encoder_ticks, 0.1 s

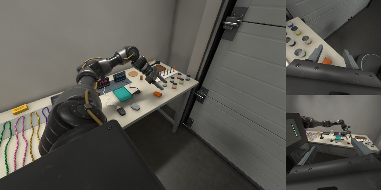R joints 68 40 -45 102 -49 45 -121, 488 -82 1137, -26 96 -7, 94 27 21, 110. L joints 51 70 -39 81 -66 21 -139, 575 482 918, 48 -59 -65, -82 -57 -10, 66. Torso joints 666. Camera 101 68 1369, 45 60 -66, 80 -60 0
2820,2503,1533,3211,1491,2556,670,110,2631,2845,1601,2966,1300,2284,464,66,666

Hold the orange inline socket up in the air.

2820,2503,1533,3211,1491,2556,670,110,2759,2813,1487,2931,1206,2210,419,63,665
